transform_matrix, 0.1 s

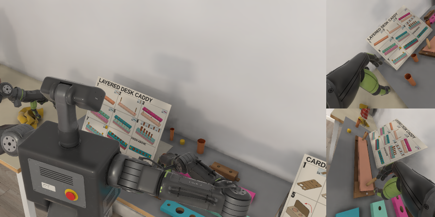R 353 -208 101, 13 14 -98, 66 73 19, 27, tips 15 25 125, 24 66 125, 6 68 125, -10 40 66, -22 39 60. L 442 402 183, 26 -24 -94, -77 54 -35, 70, tips 15 -5 124, 24 -89 125, 6 -90 125, -10 -40 66, -21 -39 59. Base. Camera -853 -616 1300, 78 28 -57, 36 -93 4
right matrix: -0.741 0.660 0.125 0.353 0.672 0.727 0.144 -0.208 0.004 0.190 -0.982 0.101; gripper: 0.027; thumb: 0.015 0.025 0.125; index: 0.024 0.066 0.125; middle: 0.006 0.068 0.125; ring: -0.010 0.040 0.066; little: -0.022 0.039 0.060
left matrix: -0.589 -0.765 0.260 0.442 -0.807 0.540 -0.239 0.402 0.042 -0.350 -0.936 0.183; gripper: 0.070; thumb: 0.015 -0.005 0.124; index: 0.024 -0.089 0.125; middle: 0.006 -0.090 0.125; ring: -0.010 -0.040 0.066; little: -0.021 -0.039 0.059
base: 0.000 0.000 0.000

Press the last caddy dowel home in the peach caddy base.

right matrix: -0.741 0.661 0.120 0.352 0.672 0.729 0.133 -0.208 0.000 0.179 -0.984 0.098; thumb: 0.016 0.025 0.125; index: 0.024 0.067 0.125; ring: -0.010 0.041 0.067
left matrix: -0.589 -0.765 0.260 0.442 -0.807 0.540 -0.239 0.403 0.043 -0.350 -0.936 0.183; thumb: 0.015 -0.004 0.124; index: 0.024 -0.088 0.125; ring: -0.010 -0.041 0.066; little: -0.021 -0.040 0.059
